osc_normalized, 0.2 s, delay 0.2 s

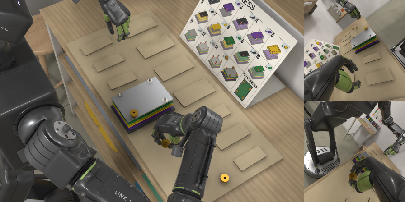R 349 -214 132, 0 1 -100, -38 92 1, 17, tips 16 32 124, 24 65 125, 5 63 125, -10 41 57, -21 41 52. L 438 267 129, 0 0 -100, -25 97 0, 30, tips 15 -25 125, 24 -69 126, 6 -70 126, -10 -40 66, -21 -39 60. Base. Camera 3 -709 1191, 30 50 -81, 85 -52 0

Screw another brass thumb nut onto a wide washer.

[-0.020, 0.290, 0.001, 0.008, -0.006, 0.209, 0.96, -0.006, -0.007, 0.006, 0.000, 0.000, 0.000, 0.001, 0.006, 0.006, 0.002, 0.011, -0.005, 0.000, 0.000, 0.000, -0.001, 0.002, 0.000, 0.000, 0.000, 0.000, 0.39, 0.000, 0.000, 0.000, 0.000, 0.000, 0.000, 0.000, 0.000, 0.000, 0.000, 0.000, 0.000, 0.000, 0.000, 0.000, 0.000, 0.000, 0.000]
